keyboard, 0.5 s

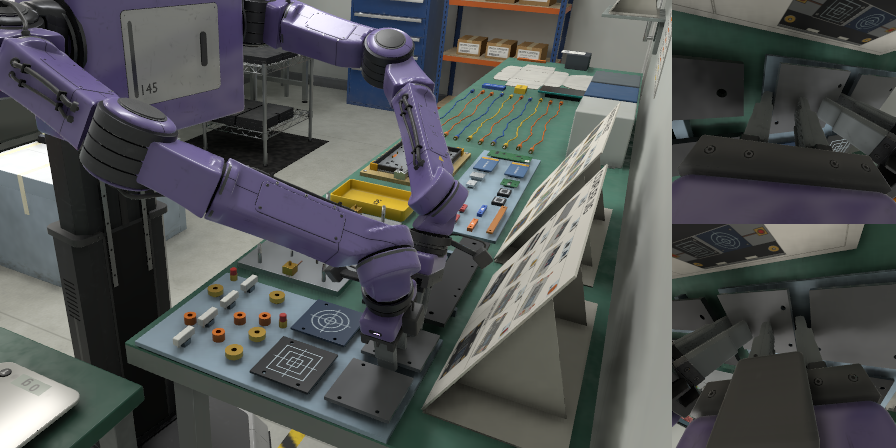R 108 565 737, 15 94 31, -41 34 -85, 30. L 143 565 807, -15 94 -31, -41 -34 -84, 30. Base. Camera 597, 2 44 90, 100 -4 0

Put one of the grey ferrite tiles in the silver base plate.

R> d2 r18 w4 L> a2 r18 s3
